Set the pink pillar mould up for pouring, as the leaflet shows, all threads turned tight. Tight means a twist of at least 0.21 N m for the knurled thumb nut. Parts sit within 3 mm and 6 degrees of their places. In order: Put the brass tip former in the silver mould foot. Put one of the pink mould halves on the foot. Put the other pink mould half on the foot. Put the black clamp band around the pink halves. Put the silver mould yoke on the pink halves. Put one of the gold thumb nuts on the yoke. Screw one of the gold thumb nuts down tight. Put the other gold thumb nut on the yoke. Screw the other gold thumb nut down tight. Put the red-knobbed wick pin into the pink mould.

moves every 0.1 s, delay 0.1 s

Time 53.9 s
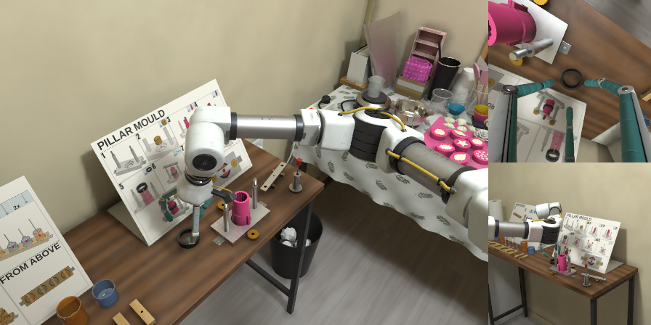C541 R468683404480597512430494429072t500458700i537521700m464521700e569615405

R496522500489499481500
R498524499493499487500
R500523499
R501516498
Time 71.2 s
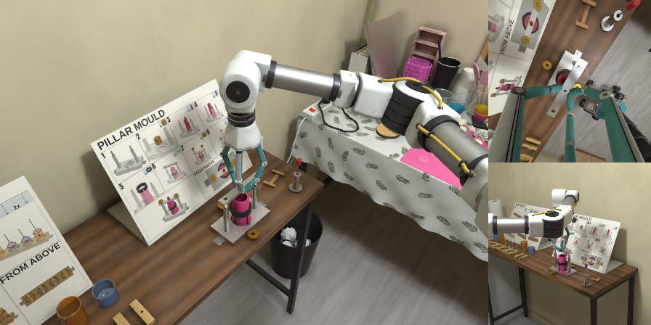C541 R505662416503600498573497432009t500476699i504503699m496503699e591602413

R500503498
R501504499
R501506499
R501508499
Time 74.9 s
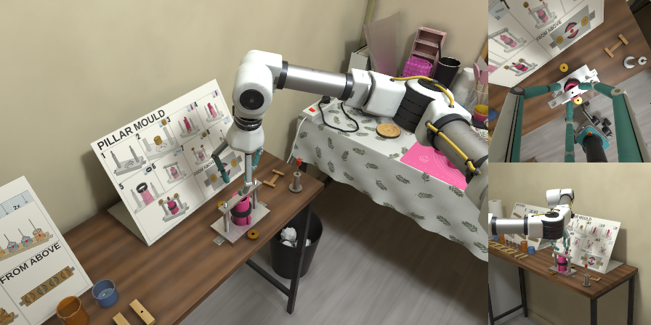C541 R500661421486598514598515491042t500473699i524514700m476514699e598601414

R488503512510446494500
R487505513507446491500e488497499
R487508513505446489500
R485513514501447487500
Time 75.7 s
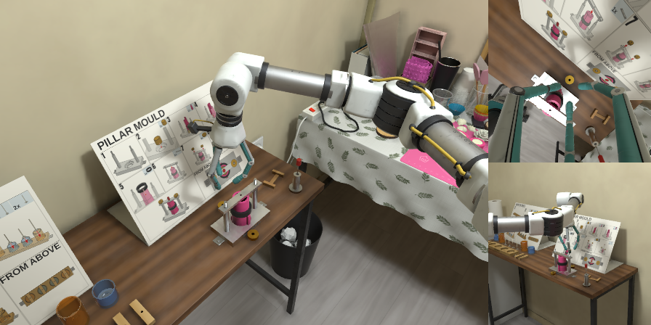C541 R491670430495600505541498591042t500473699i524514700m476514699e581603411

R497536503497484496500
R500523501499493499500
R500510499
hold
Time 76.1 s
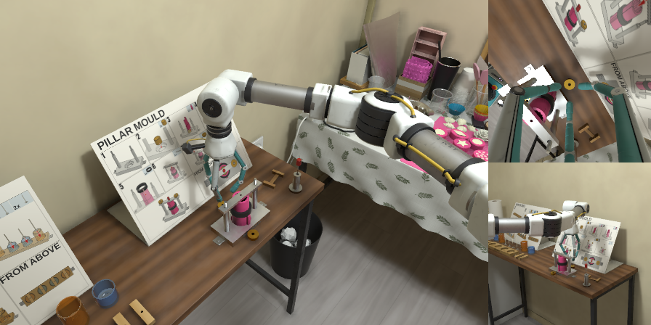C541 R490682432500600500522500597042t500473699i524514700m476514699e577606409

hold
hold
hold
hold
R501507499500499500500
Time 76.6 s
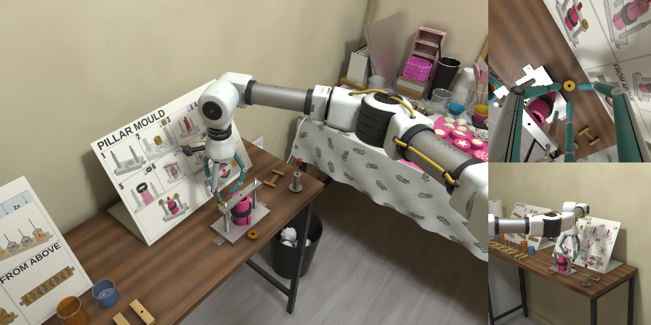C541 R490682431500600500522500597042t500473699i524514700m476514699e577607409

R500516499
R500524498
R500524498
R501522498
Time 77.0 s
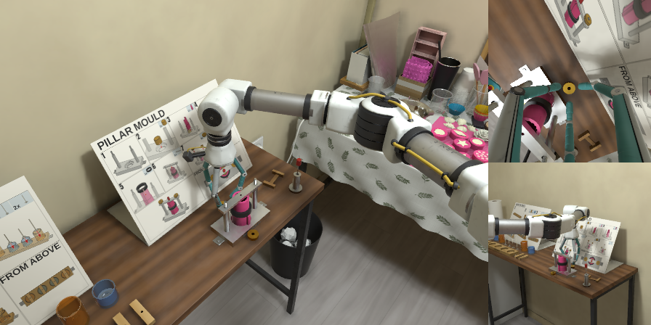C541 R490689431500600500521500598042t500473699i524514700m476514699e576609409

R501517499
R501511499
hold
hold
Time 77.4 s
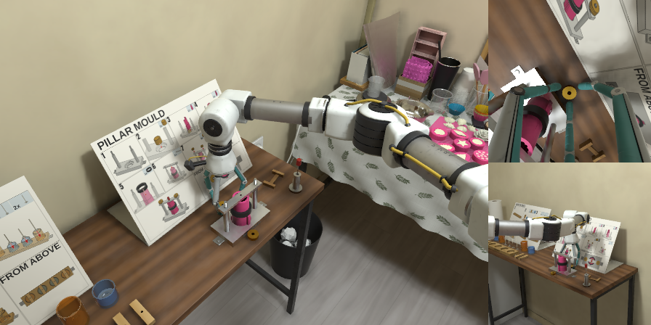C541 R490694431500600500521500598042t500473699i524514700m476514699e576612408

hold
Rt500503500i497498500m502499500
Rt500505500i496497500m504498500
Ri496497500m504498500
Rt500505500i495498500m504498500
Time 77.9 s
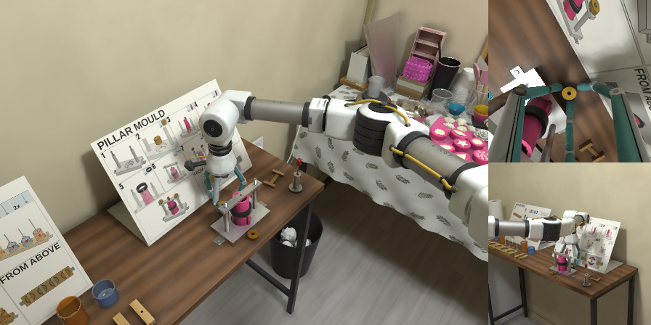C541 R490694431500600500521500598033t500477699i520511700m480512699e576612408

Rt500505500i495498500m504498500
Rt500505500i495498500m504498500
Rt500501500i496497500m504498500
Rt500504498i495496498m505497498
Rt500510497i487492495m512493496
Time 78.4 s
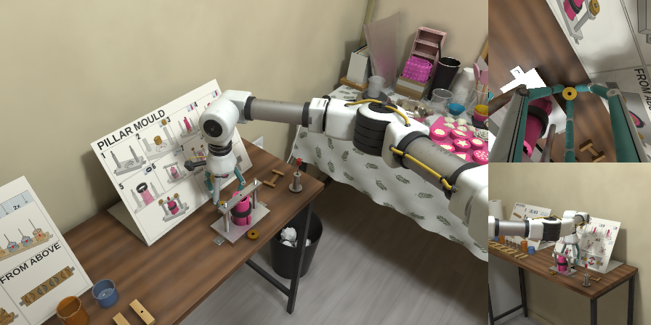C541 R490694431500600500521500598027t500480700i516510700m482510700e576612408

Rt500516494i480489491m519489492
R501497498t500516495i480489492
R501487498m520489492
R501474498i482488492m520488492
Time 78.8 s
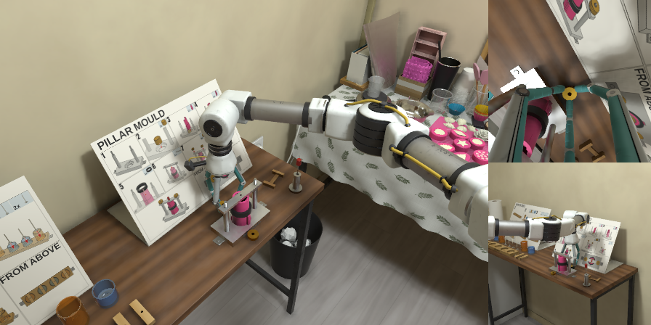C541 R490694431500600500521500598024t500483698i515510699m483510699e576611408

R504458498501499500500
R509448497
R516443497500498500500
R522443495500498500500
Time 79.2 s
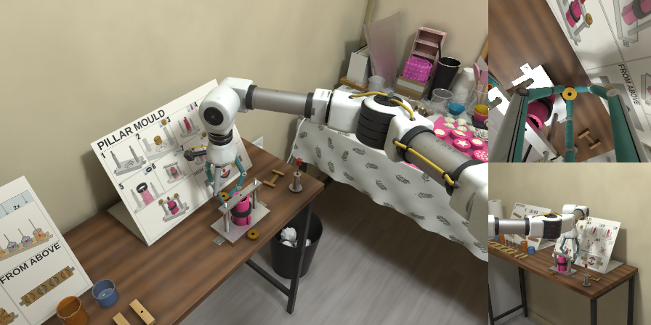C541 R491680431500600501520499598024t500482698i515510699m483510699e580605410

R530448495500497500500
R536453494500497500500
R542461493499496499500
R543471493499496499500
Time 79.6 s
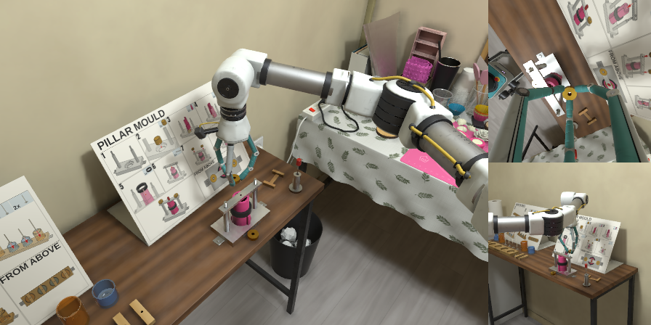C541 R501663430499600501517499598023t500482698i515510699m483510699e592599413

R533489495
R520504496500498499500
R508509497
hold
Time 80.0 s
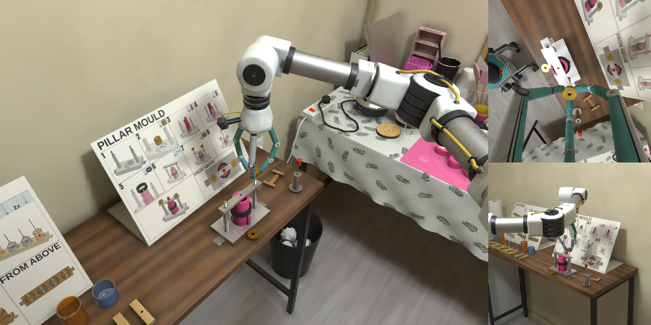C541 R512660428500600501514499599023t500482698i515510699m483510699e600599414

hold
R501499499
hold
hold
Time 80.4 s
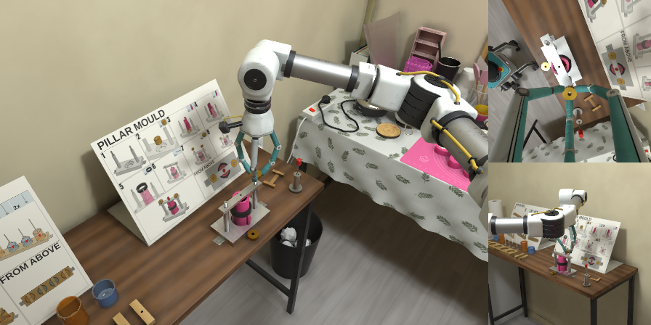C541 R512661428500600501514499599023t500482698i515510699m483510699e600599414

Rt500514496i482487492m521489492
hold
hold
R500499498
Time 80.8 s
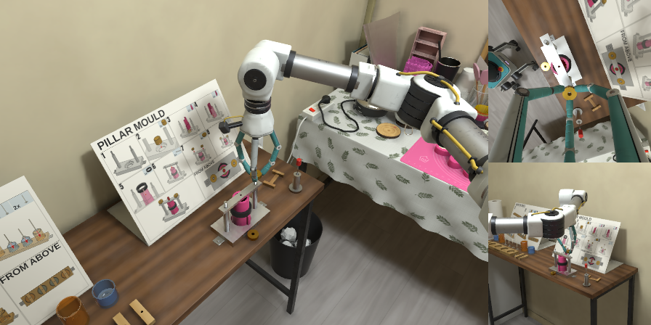C541 R512661429500600501514499599024t500482699i515509699m484510699e600599414

R499499497499500501500
R499500497
R500501498
R501502499
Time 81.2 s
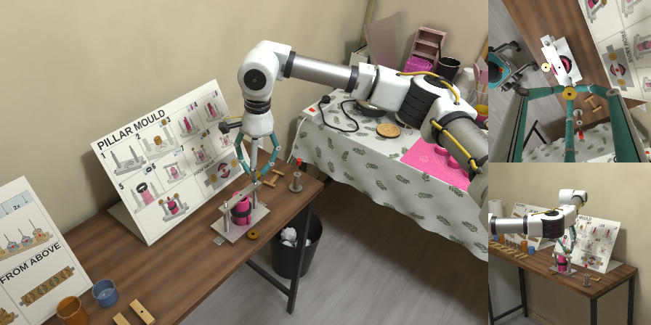C541 R512662428499600500514500599024t500482699i515509699m484510699e600600414

R501503499i481489492m519488492
R500504498
R500505498
R500506498
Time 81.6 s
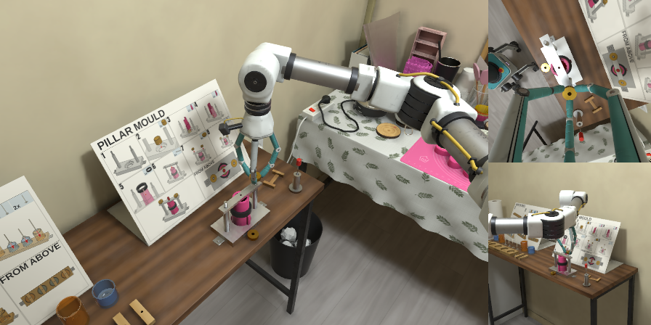C541 R512663428499600500514500599023t500482699i515509699m483510699e600600414

R500505498
R500504498
R500502498
hold
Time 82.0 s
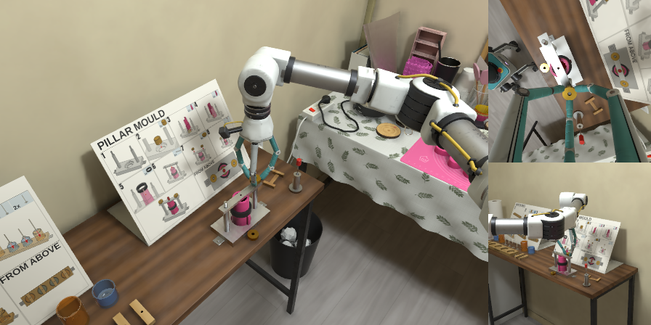C541 R512666428500600500514500599023t500482699i515509699m483510699e600601414

R500500498
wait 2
R500500498500512500500
R500500498500526500500
R500500498500545500500
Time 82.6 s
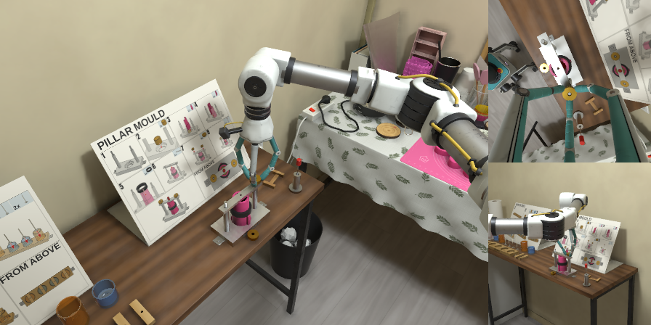C541 R512666428499600500520500598023t500482699i515509699m483510699e600601414

R500500498500559500500e500499500
R500500499500569500500
R500499499500573500500
R500500499499573500500
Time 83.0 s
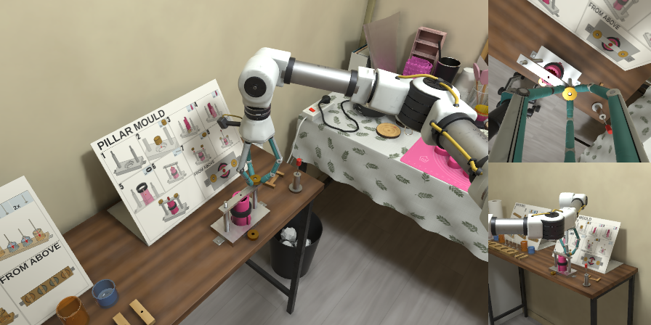C541 R512666428499600500577500563024t500482699i515509699m484510699e600601414

R500500499499573500500
R500500499500573500500
R500499499500573500500
R501499499500573500500
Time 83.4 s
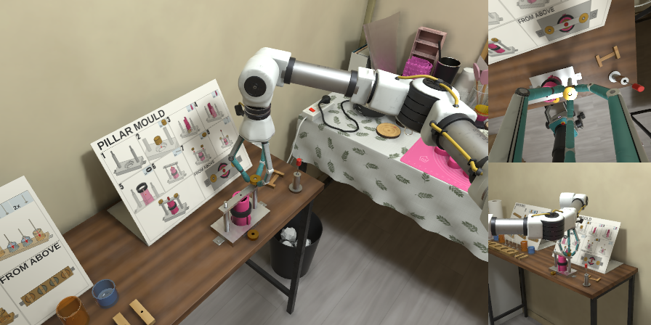C541 R512666429500600500598500482024t500483699i516509699m484511699e600601414

R501499499500573500500e502500500
R501500498500573500500t500513496i479489492m518486492
R501499498500573500500
R501499498499573500500
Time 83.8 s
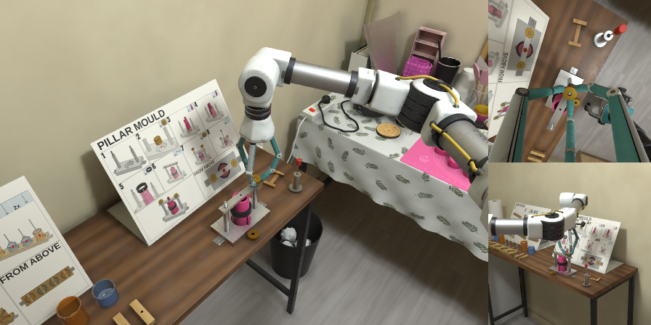C541 R512666429500600500550500413024t500482699i516509699m484510699e600601414

R501499498499573500500
R501499498499573500500
R501499498500572500500
R501499498500572500500e502501500
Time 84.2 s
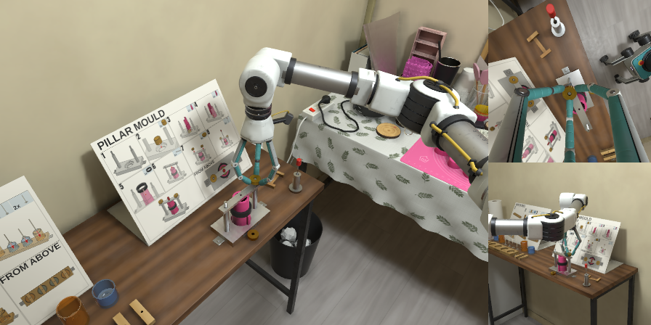C541 R512666428499600500466500406024t500482699i515509699m484509699e600602414

R501499498500573500500
R500499498500573500500
R500499498499569500500
R500499498499549500500
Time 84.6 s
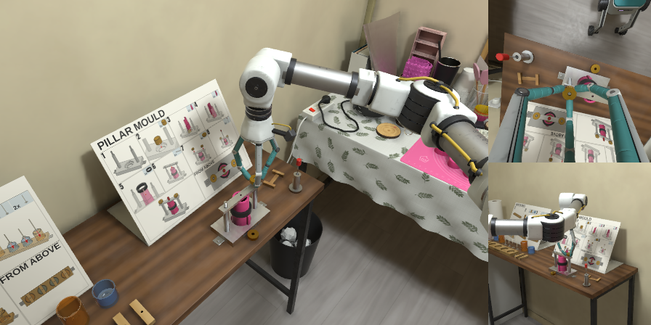C541 R512666428499600500407500464024t500482699i515509699m484509699e600603414

hold
R501499498500508500500
hold
hold
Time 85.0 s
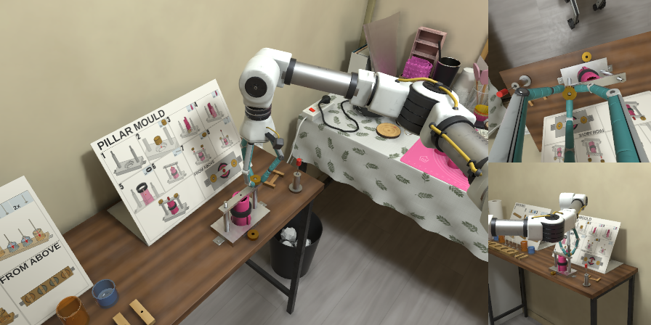C541 R512666428499600500400499496024t500482699i515509699m483509699e600603414

Rt500511497i485492495m515491495
Rt500504499i495497498m505497498
Rt500499500i501500500m499500500
Rt500498500i501500500m499500500
Rt500498500i502500500m499500500
Rt500498500i502501500m499501500
Rt500498500i502501500m498501500
hold
R500498499500498500500t500499500i502501500m499500500
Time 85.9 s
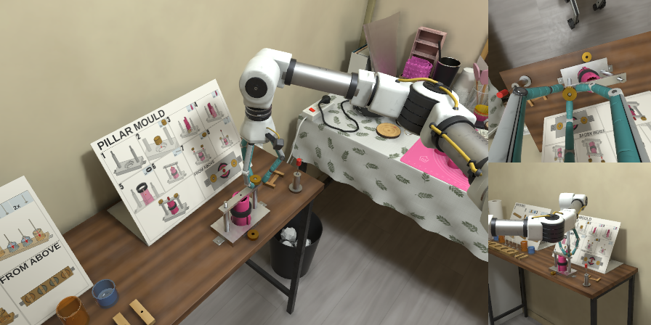C541 R512666428499600500400499496032t500478699i518511699m480512699e600603414

R500498499500489500500t500499500i502501500
R500498499500475500500t500499500
R500499499501457500500t500499500m500501500e501497500
R501499499501442500500
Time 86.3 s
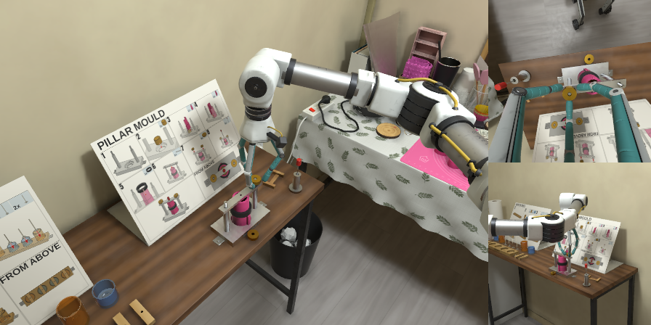C541 R512666428500600500404499471034t500477699i520512699m479511699e600603414

R501498499501433500500
R501498499500430500500
R500498499500429500500
R500498499500429500500
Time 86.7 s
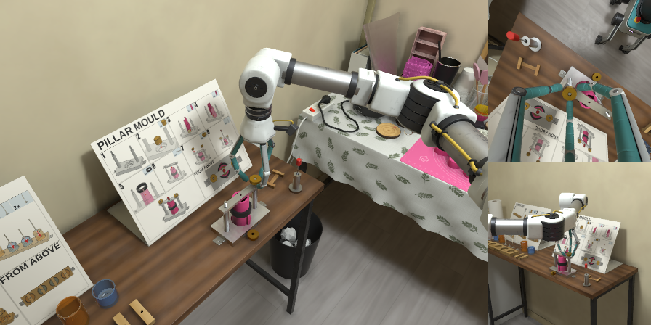C541 R512666428500600500455500411035t500476699i520512699m479512699e600602414

R500498499501428500500
R500498499501429501500
R500498498501429501500
R500499498501429500500e501498500
